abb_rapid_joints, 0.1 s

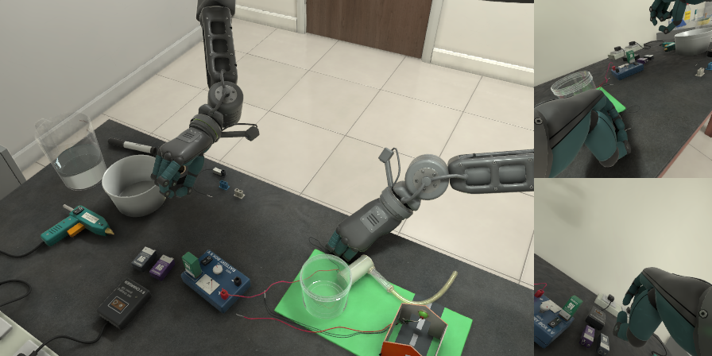R joints -1 57 -39 108 -56 -38 109, 531 -309 125, 67 0 -74, 74 1 67, 5, tips 18 32 106, 18 61 108, 6 43 74, -10 40 66. L joints 26 32 -79 101 -1 -39 77, 383 -28 -4, -4 -35 -94, -94 32 -8, 0, tips 17 -38 105, 19 -55 108, 6 -44 74, -10 -41 66. Torso joints 413. Base. Camera 902 185 740, -57 -42 -70, -53 84 -7
T_ROB_R: MoveAbsJ [-1.4,57.1,-39.0,108.2,-56.1,-37.9,109.2], vmax, fine, tool0;
T_ROB_R: g_MoveTo 4.9;
T_ROB_R: Set_thumb [17.8,32.4,106.1];
T_ROB_R: Set_index [18.1,61.4,107.5];
T_ROB_R: Set_middle [6.3,43.3,74.4];
T_ROB_R: Set_ring [-9.8,40.1,66.1];
T_ROB_L: MoveAbsJ [25.8,32.4,-79.3,100.7,-1.3,-39.3,77.0], vmax, fine, tool0;
T_ROB_L: g_MoveTo 0.0;
T_ROB_L: Set_thumb [17.4,-38.4,105.5];
T_ROB_L: Set_index [18.6,-55.3,108.2];
T_ROB_L: Set_middle [6.3,-43.6,74.3];
T_ROB_L: Set_ring [-9.9,-40.6,65.8];
Set_torso [412.7];
Set_base [0.0,0.0,0.0];

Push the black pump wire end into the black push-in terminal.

T_ROB_R: MoveAbsJ [-1.4,57.1,-39.0,108.2,-56.0,-37.9,109.2], vmax, fine, tool0;
T_ROB_R: g_MoveTo 5.5;
T_ROB_R: Set_thumb [18.0,32.6,106.2];
T_ROB_R: Set_index [18.2,61.9,107.8];
T_ROB_R: Set_middle [6.3,43.3,74.6];
T_ROB_R: Set_ring [-9.9,40.1,65.6];
T_ROB_L: MoveAbsJ [25.7,32.3,-79.3,100.5,-1.4,-39.2,77.1], vmax, fine, tool0;
T_ROB_L: Set_thumb [17.1,-38.6,105.9];
T_ROB_L: Set_index [18.5,-51.4,108.2];
T_ROB_L: Set_middle [6.3,-43.7,74.5];
T_ROB_L: Set_ring [-9.9,-40.6,65.9];
